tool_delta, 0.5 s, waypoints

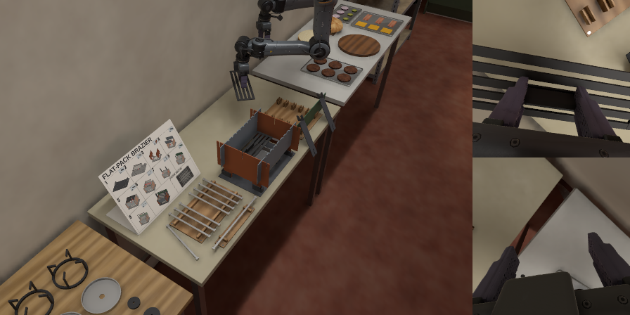R 155 1156 2174, 0 100 0, -28 0 96, 94. L 31 1187 1797, 1 100 1, 15 0 -99, 60. Base. Camera 1389, 0 69 72, 100 0 0

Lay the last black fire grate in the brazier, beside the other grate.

R500499500 L470596457500500429490 B500500500
